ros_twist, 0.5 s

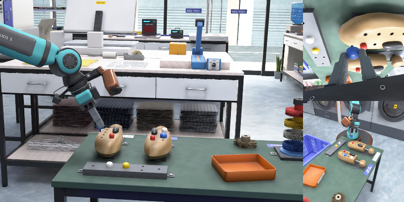R 561 259 124, 46 10 -88, -22 97 -1, 22. Camera 788 -1028 489, -5 98 -22, 100 5 2

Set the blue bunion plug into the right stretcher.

twist: {linear: {x: 0.001, y: 0.073, z: -0.037}, angular: {x: 0.00, y: 0.00, z: 0.00}}
gripper: {position: 0.000}
